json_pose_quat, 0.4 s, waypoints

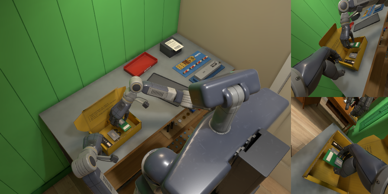R 496 83 79, 8 1 -100, -4 100 0, 40, tips 15 21 124, 21 75 125, 4 76 125, -12 73 121, -27 72 110. L 400 270 175, 20 -17 -97, -73 63 -26, 30, tips 15 -24 124, 21 -70 126, 4 -69 125, -13 -71 122, -28 -72 109. Base. Camera -122 458 1147, 48 -42 -77, -67 -74 -1
{"right": {"position": [0.496, 0.083, 0.079], "rotation": [0.042, -0.020, 0.999, 0.002], "gripper": 0.040, "thumb": [0.015, 0.021, 0.124], "index": [0.021, 0.075, 0.125], "middle": [0.004, 0.076, 0.125], "ring": [-0.012, 0.073, 0.121], "little": [-0.027, 0.072, 0.110]}, "left": {"position": [0.400, 0.270, 0.175], "rotation": [0.055, -0.415, 0.900, -0.119], "gripper": 0.030, "thumb": [0.015, -0.024, 0.124], "index": [0.021, -0.070, 0.126], "middle": [0.004, -0.069, 0.125], "ring": [-0.013, -0.071, 0.122], "little": [-0.028, -0.072, 0.109]}, "base": [0.000, 0.000, 0.000]}

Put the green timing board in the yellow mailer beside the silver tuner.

{"right": {"position": [0.498, 0.083, 0.026], "rotation": [0.018, -0.020, 1.000, 0.002], "gripper": 0.025, "thumb": [0.016, 0.033, 0.122], "index": [0.021, 0.068, 0.124], "middle": [0.004, 0.072, 0.124], "ring": [-0.012, 0.072, 0.121]}, "left": {"rotation": [0.055, -0.415, 0.901, -0.118], "thumb": [0.016, -0.024, 0.124], "index": [0.021, -0.070, 0.125], "middle": [0.004, -0.070, 0.125]}}
